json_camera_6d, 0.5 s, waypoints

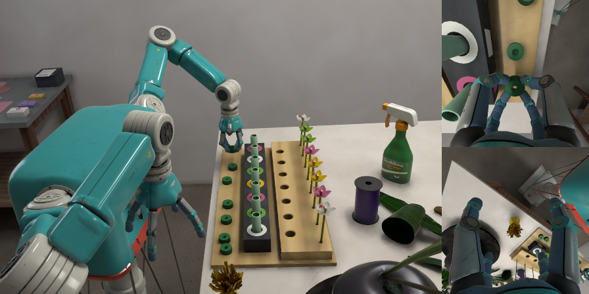R -109 160 899, 7 88 48, 20 -48 85, 126, tips 0 -73 123, 72 0 123, 0 72 123, -72 0 123. L 40 1 1666, 7 88 48, -74 37 -57, 27, tips 0 20 123, 21 0 123, 0 -20 123, -19 0 123. Base. Camera 869, -7 -88 -47
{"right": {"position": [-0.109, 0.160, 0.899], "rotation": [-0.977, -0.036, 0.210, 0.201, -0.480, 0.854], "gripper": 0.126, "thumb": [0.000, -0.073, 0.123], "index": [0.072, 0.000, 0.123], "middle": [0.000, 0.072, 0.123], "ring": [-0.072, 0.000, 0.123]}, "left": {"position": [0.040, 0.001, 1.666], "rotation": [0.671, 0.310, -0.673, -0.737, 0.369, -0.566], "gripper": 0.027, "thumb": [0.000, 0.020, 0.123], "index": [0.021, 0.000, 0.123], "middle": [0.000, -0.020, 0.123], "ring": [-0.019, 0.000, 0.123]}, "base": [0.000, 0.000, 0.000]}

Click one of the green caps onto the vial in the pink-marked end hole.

{"right": {"position": [-0.109, 0.159, 0.899], "rotation": [-0.977, -0.035, 0.210, 0.201, -0.480, 0.854], "gripper": 0.126, "thumb": [0.000, -0.073, 0.123], "index": [0.072, 0.000, 0.123], "middle": [0.000, 0.072, 0.123], "ring": [-0.072, 0.000, 0.123]}, "left": {"position": [0.093, -0.067, 1.636], "rotation": [0.671, 0.310, -0.673, -0.738, 0.366, -0.567], "gripper": 0.012, "thumb": [0.000, 0.010, 0.119], "index": [0.009, 0.000, 0.117], "middle": [0.000, -0.006, 0.117], "ring": [-0.007, 0.000, 0.117]}, "base": [0.000, 0.000, 0.000]}
